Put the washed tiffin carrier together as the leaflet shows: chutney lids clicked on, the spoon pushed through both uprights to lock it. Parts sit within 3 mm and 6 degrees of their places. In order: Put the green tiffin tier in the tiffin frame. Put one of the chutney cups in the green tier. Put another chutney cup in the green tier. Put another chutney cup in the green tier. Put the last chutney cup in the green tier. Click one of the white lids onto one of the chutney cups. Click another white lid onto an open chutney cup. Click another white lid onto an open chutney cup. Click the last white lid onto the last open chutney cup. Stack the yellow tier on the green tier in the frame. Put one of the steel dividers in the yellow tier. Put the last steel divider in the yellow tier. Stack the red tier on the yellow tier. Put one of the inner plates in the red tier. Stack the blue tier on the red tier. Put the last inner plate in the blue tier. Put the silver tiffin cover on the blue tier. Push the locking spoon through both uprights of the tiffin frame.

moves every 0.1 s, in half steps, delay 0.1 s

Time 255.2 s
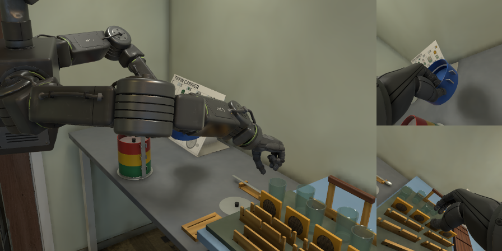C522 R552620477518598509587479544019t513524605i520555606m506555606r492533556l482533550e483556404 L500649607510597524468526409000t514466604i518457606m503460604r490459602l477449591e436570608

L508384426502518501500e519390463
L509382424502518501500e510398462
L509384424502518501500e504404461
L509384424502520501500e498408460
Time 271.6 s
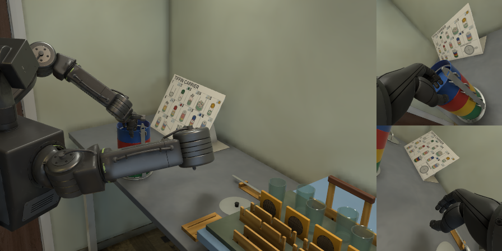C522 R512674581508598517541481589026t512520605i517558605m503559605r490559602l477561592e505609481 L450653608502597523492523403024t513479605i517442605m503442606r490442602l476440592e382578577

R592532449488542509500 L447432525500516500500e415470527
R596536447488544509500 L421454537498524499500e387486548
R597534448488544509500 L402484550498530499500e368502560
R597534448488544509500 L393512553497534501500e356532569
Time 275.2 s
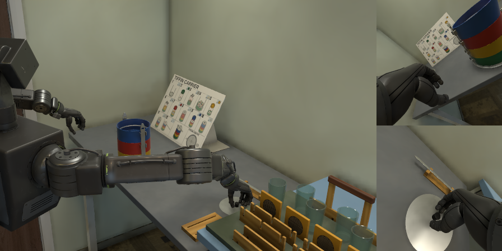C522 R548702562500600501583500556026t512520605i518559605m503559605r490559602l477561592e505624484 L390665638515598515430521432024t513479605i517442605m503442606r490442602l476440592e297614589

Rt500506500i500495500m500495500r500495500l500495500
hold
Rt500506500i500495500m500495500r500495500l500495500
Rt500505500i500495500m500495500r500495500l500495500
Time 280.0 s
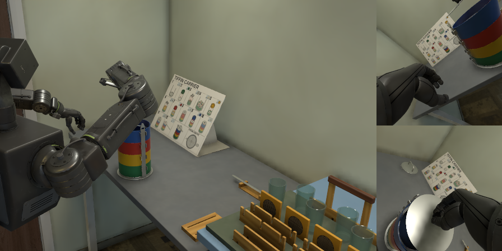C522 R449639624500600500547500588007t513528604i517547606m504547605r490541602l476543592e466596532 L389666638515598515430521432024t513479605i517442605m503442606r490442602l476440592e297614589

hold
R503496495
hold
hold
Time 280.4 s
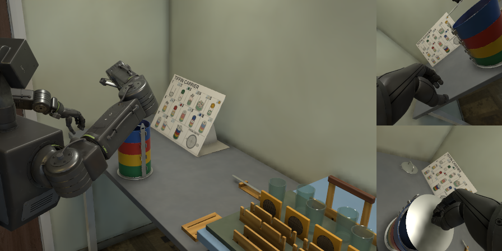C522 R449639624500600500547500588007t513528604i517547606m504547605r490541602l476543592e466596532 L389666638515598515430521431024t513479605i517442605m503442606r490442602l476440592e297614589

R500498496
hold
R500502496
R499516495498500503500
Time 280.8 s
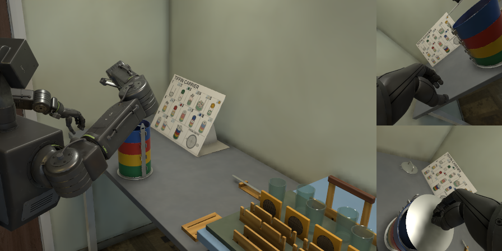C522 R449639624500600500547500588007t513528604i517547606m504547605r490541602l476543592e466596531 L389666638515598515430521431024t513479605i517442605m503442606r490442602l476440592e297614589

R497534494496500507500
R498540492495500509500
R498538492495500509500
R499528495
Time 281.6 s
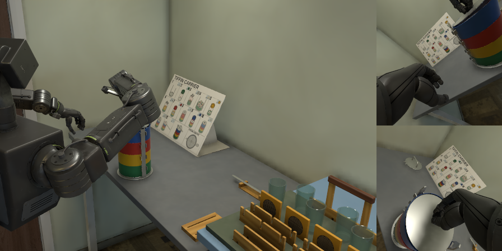C522 R449649624494600497547506588007t513528604i517547606m504547605r490541602l476543592e468601532 L389666638515598515430521432024t513479605i517442605m503442606r490442602l476440592e297614589

R502514501504500498500
R499516497507500495500
R499520495513500494500e507498495
R498520492
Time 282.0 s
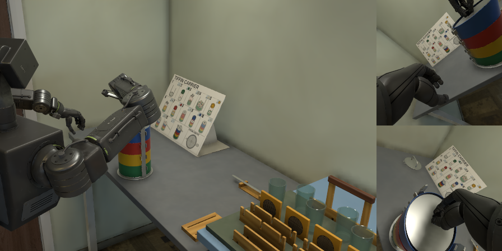C522 R449652624496600499547502588007t512528605i517547606m504547605r490541602l476543592e468602533 L389666639515598515430521431024t513479605i517442605m503442606r490442602l476440592e297614589

R500520493509500496500
R500516496
R500512496
R500508496
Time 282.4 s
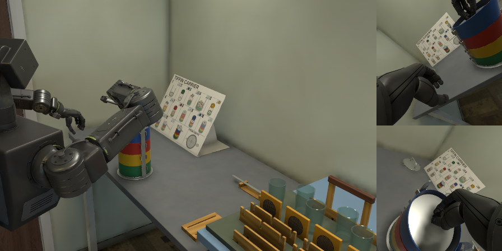C522 R449655624499600504547497588007t512527605i517547606m504547605r490541602l476543592e469602532 L389666638516598515430521432024t513479605i517442605m503442606r490442602l476440592e297614589

hold
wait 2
Lt500501500i500499501
Lt500507501i501491502m500495501r500504498l501501500
Lt500518501i502482501m501484501r501517487l503512496
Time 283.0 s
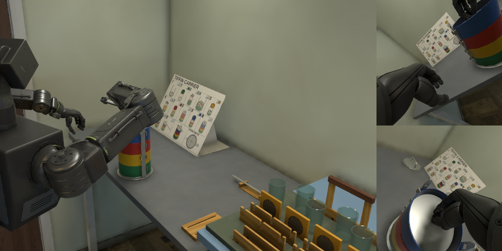C522 R449656624498600504547497588007t512528605i517547606m504547605r490541602l476543592e470602532 L389666638515598515430521431025t513480605i517441606m503442606r490442602l476440592e297614589

Lt500527500i502474499m501474501r501523472l506524483
Lt500525498i502477497m502474499r502520461l505525468
Lm501482498r501507469l504514464
Lr500502484l501504477
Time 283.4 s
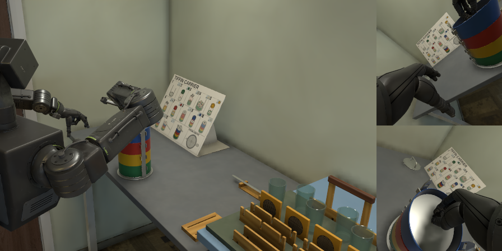C522 R449656624498600504547497588007t512528605i517547606m504547605r490541602l476543592e470603532 L389666638515598515430521432080t513507604i520414605m505416607r491467568l482466569e297614589

Lr500500496l500500488
Lr500500498
Rt500508498i500494498m500497499 Lr500500498
Rt500499500i500499500m500499500 Lr500500498
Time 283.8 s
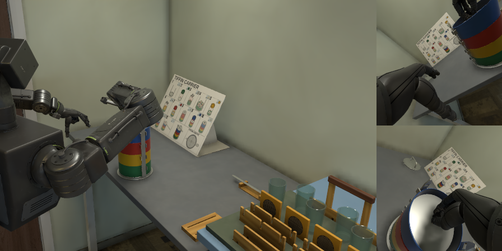C522 R449656624498600504547497588007t512528605i517547606m504547605r490541602l476543592e470603532 L389666638515598515430521432081t513510603i520411604m505410605r491467558l482467551e297614589

Ri500501500m500501500r500501500l500501500 Lr500500498
Rt500498500i500501500m500502500r500502500l500502500
Rt500498500i500502500m500503500r500503500l500503500
Rt500497500i500503500m500503500r500504500l500504500
Rt500492500i500511499m500510499r500509500l500510500
Rt500491499i500509499m500508499r500512500l500513500
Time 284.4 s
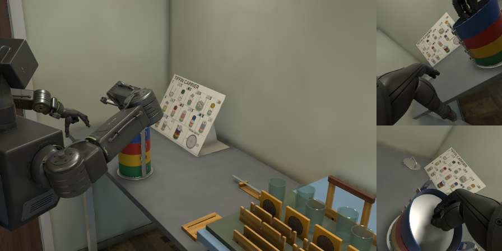C522 R449656624499600504547497588013t512525604i517551606m504551606r490544602l476546592e470602532 L389666638515598515430521431081t513510603i520411604m505410605r492467556l482467550e297614589

Rt500491500i500506500l500510500
Ri500501500r500508500l501507500
R499486497
R499462495
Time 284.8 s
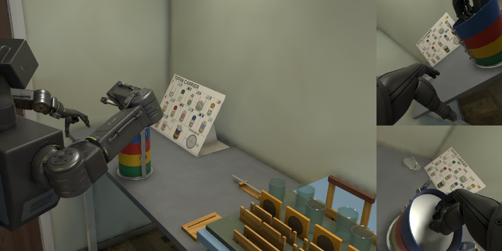C522 R449656624499600504547497588029t512517604i517558606m504558605r490556602l477559592e470602532 L389666638515598515430521432081t513510603i520411604m505410605r492467556l482467550e297614589

R486446485t500502500l500501500
R462444466t500505500
R437456445t500505500e497456485
R425472426t500504500e499454481
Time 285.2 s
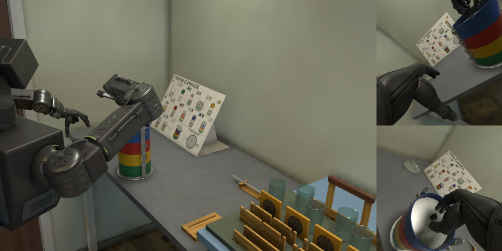C522 R445648621499600504547497588027t512518604i517558605m504558605r490558602l477560592e470599530 L389666638515598515430521432081t513510603i520411604m505410605r492467556l482467550e297614589

R439480409501498498500e514454469
R475480395504496498500
R521486399505494496500
R565502415507494495500
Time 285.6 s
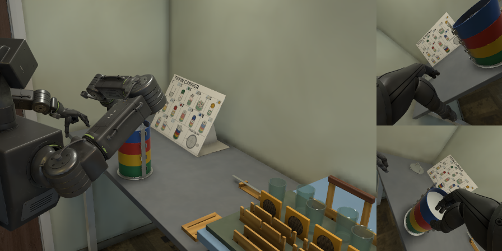C522 R436644606500600507546494589024t513521604i517558605m504558605r490558602l477560592e472590525 L389666639516598514430521432081t513510603i520411604m505410605r492467556l482467550e297614589

R594524441507494495500e574512432
R607542463506494494500e569524436
R609552480506494494500e559532446
R607558495508494493500
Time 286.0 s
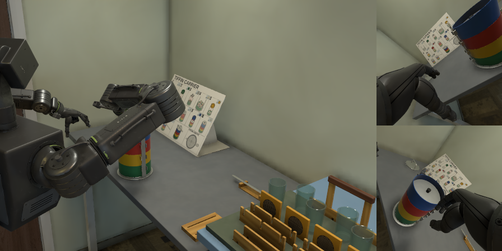C522 R452648596503599512542488590024t513521604i517558605m504558605r490558602l477560592e485590512 L389665638515598515430521432081t513510603i520411604m505410605r492467556l482468550e297614589

R600562511508494493500
R591566530508494493500
R575562539507494495500
R556550539507496495500
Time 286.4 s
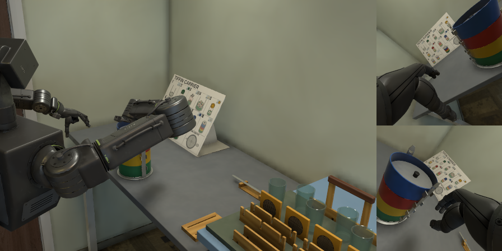C522 R469660600506598516538483591024t513521604i517558605m504558605r490558602l477560592e493599506 L389665638515598515430521432081t513510603i520411604m505410605r492467556l482467550e297614589

R534534529
hold
R504504505
hold
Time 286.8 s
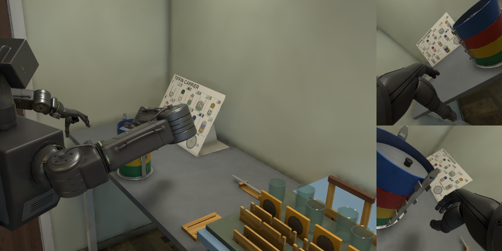C522 R475665605508598519537480591024t513521604i517558605m504558605r490558602l477560592e494605508 L389666639515598515430521431081t513510603i520411604m505410605r492467556l482467550e297614589

hold
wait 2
B501501499
B505505493
B513512481
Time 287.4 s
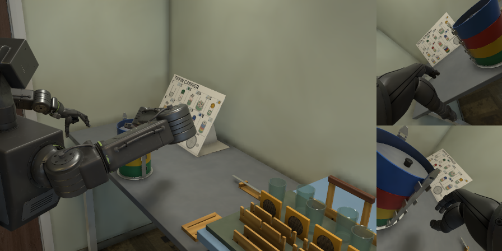C522 R475665605508598519537479591024t513521604i517558605m504558605r490558602l477560592e494605509 L389665639515598515430521432081t513510603i520411604m505410605r492467556l482467550e297614589

B522521467
B531529455
B539536444
B545540437
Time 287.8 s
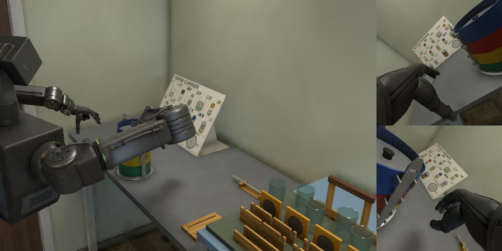C522 R484665607509598518544479587024t513521604i517558605m504558605r490558602l477560592e493605510 L401665648517598513424521438081t513510603i520411604m505410605r492467556l482468550e305614607

B548542433
B548543431
B547542433
B543539438
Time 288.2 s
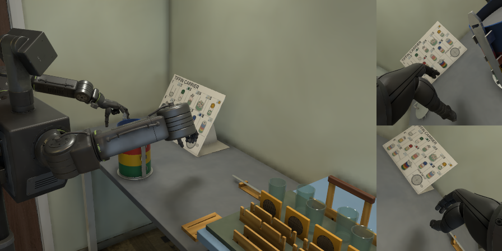C522 R503666611513598516561480577024t513521604i517558605m504558605r490558602l477560592e494605513 L430666667519598510414521454081t513510603i520411604m505410605r492467556l482468550e328614645

B538534446
B530527457
B521519470
B511511483
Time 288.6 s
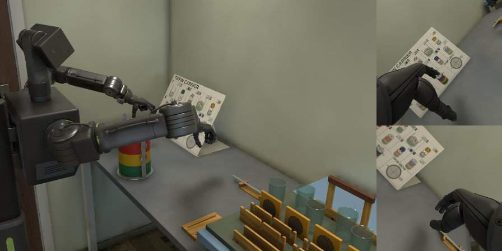C522 R520666611515598514572480566024t513521604i517558605m504558605r490558602l477560592e495605515 L457666678520598506408521468081t513510603i520411604m505410605r492467556l482468550e352614673

R495496493
hold
hold
hold
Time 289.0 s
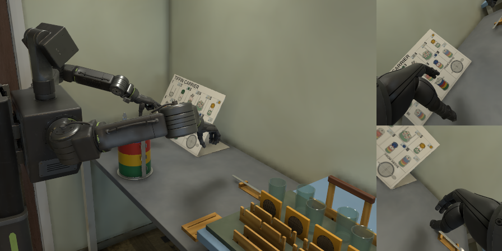C522 R522665609516598514574479564024t513521604i517558605m504558605r490558602l477560592e495605515 L461665679521598506407521471081t513510603i520411604m505410605r492467556l482468550e356614677

hold
hold
hold
hold
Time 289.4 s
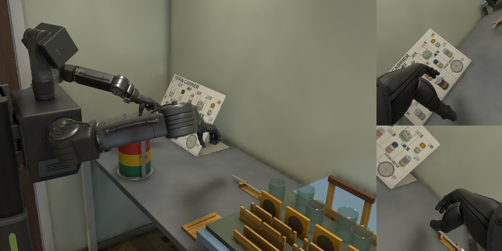C522 R522666610515598513574480564024t513521604i517558605m504558605r490558602l477560592e495605516 L461666679520598506407521471081t513510603i520411604m505410605r492467556l482468550e357614677

hold
hold
L485504522499496502500t500492501i500503501m500503500
L470510547497492505500t500487501i500508501m500509500
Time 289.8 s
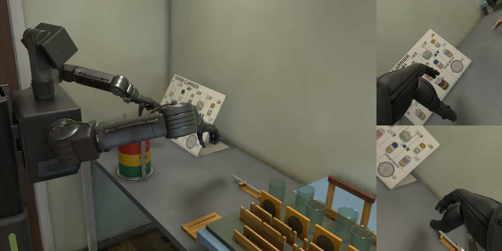C522 R522665610516598513574479564024t513521604i517558605m504558605r490558602l477560592e495605516 L461666679520598506407521471081t513510603i520411604m505410605r492467556l482468550e357614677

L455516578498486508500t500484501i500512501m500512500
L445518595497484510500t500486500i500512500m500512500
L439520606496482511500t500486500i500510499m500512500
L437522609496482511500t500486500i500511500m500512500
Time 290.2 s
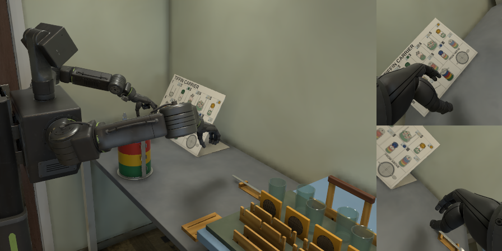C522 R522665610516598513574479564024t513521604i517558605m504558605r490558602l477560592e495605516 L455668690516599505408517464060t513495604i520423606m505422605r492467556l482468550e352616676

L436522611496480511500t500493500i500512500m500512500
L436522611496480511500t500495500i500512500m500512500
L436522611495480513500t500497500i500505500m500507500
L438524607495482513500i500505500m500505500
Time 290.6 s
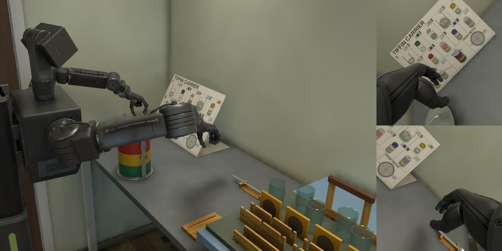C522 R522665610516598513574479564024t513521604i517558605m504558605r490558602l477560592e495605516 L443673710509600503412509454034t513483604i520437605m505436605r492467556l482468550e348618676

L442528600496482511500t500497500i500503500m500503500
L448536590498484511500
L463546564500488507500t501486496i499508498m500508497r500500498l500500498
L477550535t500498500i500502500m500502500r500499499l500500499
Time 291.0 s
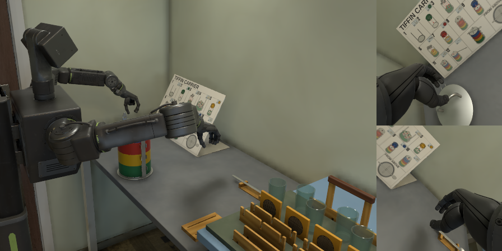C522 R522665610516598513574479564024t513521604i517558605m504558605r490558602l477560592e495605516 L433678728502600500417501445026t513480604i520442605m505442605r492467556l482468550e351619676

L490538513t501489497i499506498m500506498r500499498l500499499
Lt499506502i501497501m500496502r500500501l500500501
Lr500500501
hold
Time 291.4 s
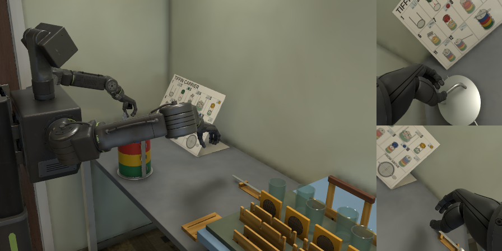C522 R522665610516598513574480564024t513521604i517558605m504558605r490558602l477560592e495605516 L430685734500600500418500442012t513472603i519447604m505447604r492466555l482467549e353621677

hold
Li500499500
hold
L500496496
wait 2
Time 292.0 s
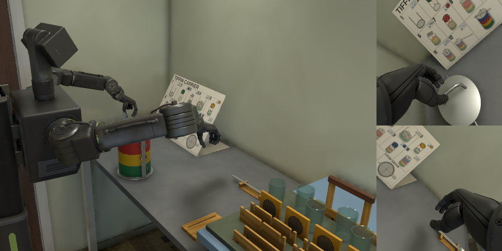C522 R522665610516598513574480564024t513521604i517558605m504558605r490558602l477560592e495605516 L430685733500600500418500442024t512479605i520442605m505442606r492466556l482467550e353621677

hold
L499518497
L499538497499502502500
L498546496
L498542496
